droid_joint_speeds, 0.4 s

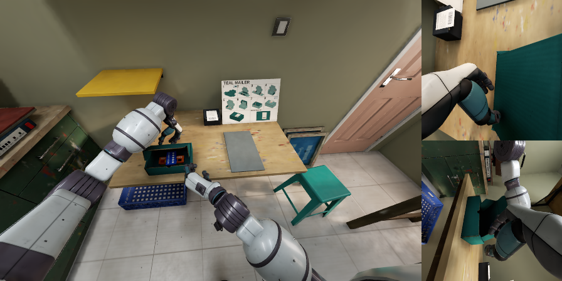R joints 11 25 -39 136 -11 -41 -28, 502 23 930, 84 -5 -54, 26 91 32, 30, tips 22 33 153, 30 83 154, 6 83 155. L joints 65 26 -45 85 39 -103 -16, 733 205 892, -27 56 -78, -58 56 60, 61, tips 20 -17 153, 30 -98 155, 6 -98 154. Torso joints 517. Base. Head -4 47. Camera 168 -6 1489, 68 -5 -73, -7 -100 0

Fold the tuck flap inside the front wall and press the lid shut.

[-0.15, -0.50, 0.04, 0.11, -0.20, -0.39, 0.28, 0.74, 0.000, 0.000, 0.000, 0.000, 0.000, 0.000, 0.000, 0.000, 0.000, -0.12, 0.08, 0.11, 0.17, 0.03, 0.18, 0.03, 0.50, 0.000, 0.000, 0.000, 0.000, 0.000, 0.000, 0.000, 0.000, 0.000, -0.001, 0.000, 0.000, 0.000, 0.00, 0.00]
